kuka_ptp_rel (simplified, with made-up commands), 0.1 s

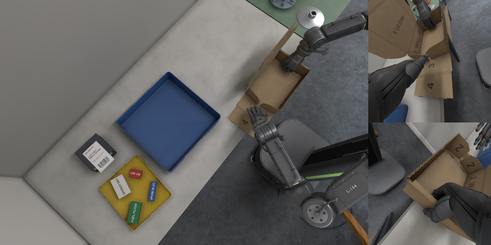R joints 43 33 -73 96 59 -69 -36, 420 -94 863, 5 -36 -93, -4 93 -36, 6, tips 14 32 102, 18 50 103, 3 51 103, -10 51 101, -23 52 91. L joints -9 54 -10 114 66 -63 -35, 374 285 912, -7 10 -99, -56 82 12, 24, tips 47 -87 63, 22 -119 84, 4 -129 86, -14 -118 86, -34 -105 70. Torso joints 850. Base. Camera 438 705 1986, 17 -20 -96, -76 -65 1

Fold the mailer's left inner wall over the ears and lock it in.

R: GRIP(0.0)
L: PTP_REL {A1 1.64, A2 -1.92, A3 -2.26, A4 -2.00, A5 -2.08, A6 0.36, A7 -0.73}
L: GRIP(24.5)
